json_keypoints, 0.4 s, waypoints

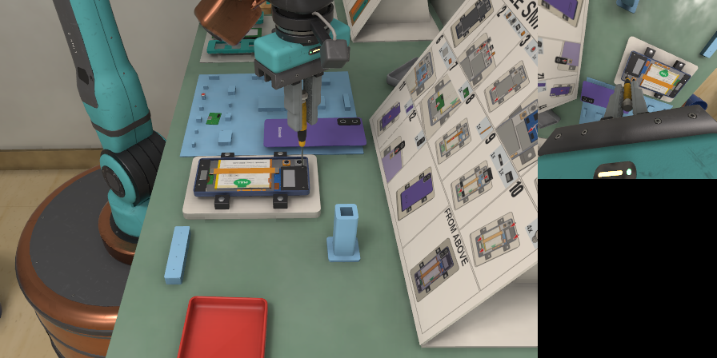R 500 -166 976, 0 1 -100, -57 -82 -1, 15. Camera 679 -702 1364, -30 69 -66, 93 37 -3
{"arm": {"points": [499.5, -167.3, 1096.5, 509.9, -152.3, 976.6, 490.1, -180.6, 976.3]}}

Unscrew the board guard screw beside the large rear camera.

{"arm": {"points": [499.8, -167.0, 1099.3, 507.5, -159.3, 979.4, 493.1, -173.2, 979.3]}}
